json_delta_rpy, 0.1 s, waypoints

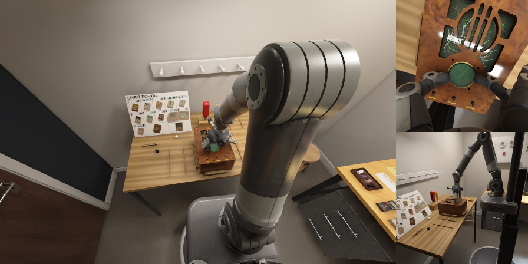R 457 12 142, 8 5 -100, 32 -95 -2, 49, tips 0 -37 160, 30 126 156, 0 35 161, -30 126 156. Base. Head -5 50. Camera 16 150 823, 63 -6 -77, -9 -100 0

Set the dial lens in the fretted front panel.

{"arm": {"position": {"x": 0.2, "y": 0.2, "z": -0.1}, "rotation": {"roll": -0.1, "pitch": 0.0, "yaw": 0.1}, "grip": 0.35, "thumb": {"thumb_x": 0.0, "thumb_y": -1.5, "thumb_z": 2.0}, "index": {"index_x": 0.0, "index_y": 0.2, "index_z": -0.1}, "middle": {"middle_x": 0.0, "middle_y": 1.8, "middle_z": 3.6}, "ring": {"ring_x": 0.0, "ring_y": 0.3, "ring_z": -0.3}}, "base": {"forward": -1.0, "left": 0.0, "turn_left": 0.0}, "head": {"pan": -0.1, "tilt": 0.0}}
